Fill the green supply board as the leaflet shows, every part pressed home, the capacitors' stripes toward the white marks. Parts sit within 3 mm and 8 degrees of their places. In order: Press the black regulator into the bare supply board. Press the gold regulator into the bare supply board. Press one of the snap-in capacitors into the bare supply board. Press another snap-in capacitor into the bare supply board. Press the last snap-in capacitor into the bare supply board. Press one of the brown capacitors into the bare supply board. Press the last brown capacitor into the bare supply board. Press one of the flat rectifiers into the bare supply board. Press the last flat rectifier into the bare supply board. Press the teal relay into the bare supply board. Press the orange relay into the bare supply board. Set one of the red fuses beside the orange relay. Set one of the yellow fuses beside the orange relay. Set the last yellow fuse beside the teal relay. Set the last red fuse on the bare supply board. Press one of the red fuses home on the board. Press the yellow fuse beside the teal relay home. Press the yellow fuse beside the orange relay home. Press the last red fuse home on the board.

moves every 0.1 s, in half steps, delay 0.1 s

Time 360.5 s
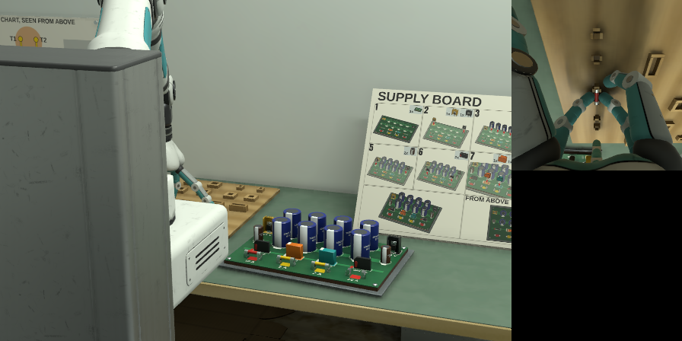C518 R449648654500600500597500526154t500375622i529490646m507510647r431595629l489496647e452526570

Rm498497499l503501499
Rm498497499l504502499
Rm498497499
Rm497496498l504503498
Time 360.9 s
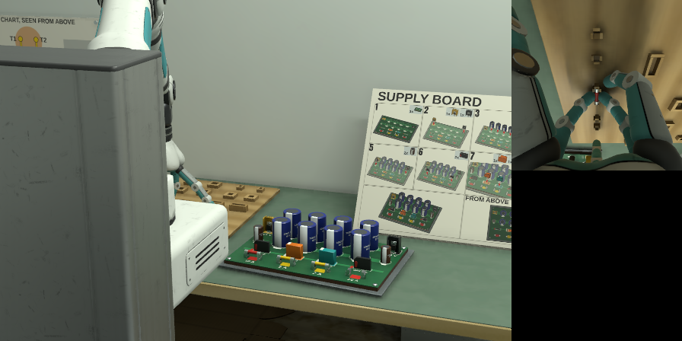C518 R449647654500600500597500526153t500374622i529490646m506508648r431595629l491496648e452526570

Rm496495497l505504497
Rm495495497l503504498
hold
R501496497
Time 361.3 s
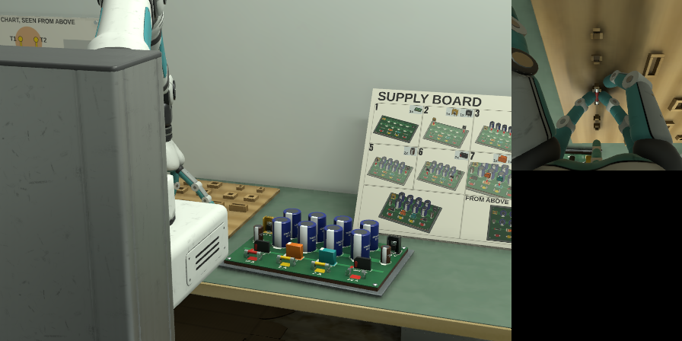C518 R449647654500600500597500526153t500374621i529490646m506508648r431595629l491497648e452526570

R501492497
R501488497
R501482497
R504476495
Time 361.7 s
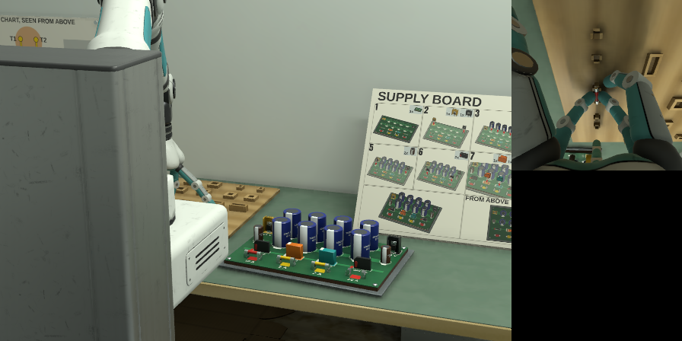C518 R448646654500600500597500526153t500374621i529490646m506507648r431595629l491497648e452526569

R511470490
R528452472
R550436454502502499500
R573444433504502498500
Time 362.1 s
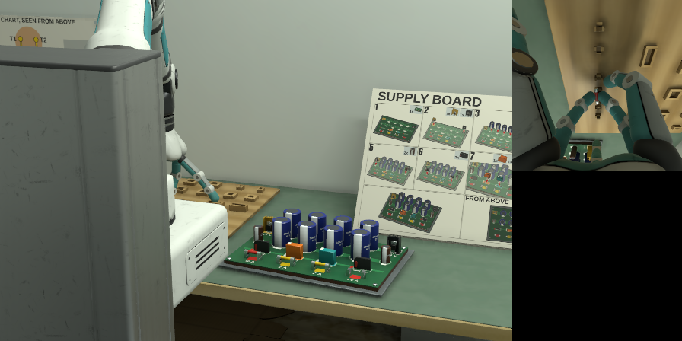C518 R451640651500600500597500526153t500374621i529490646m506507648r431595629l490497648e454520566

R588466418505502497500
R596486412505502497500
R598496411504502498500
R596498412504502498500
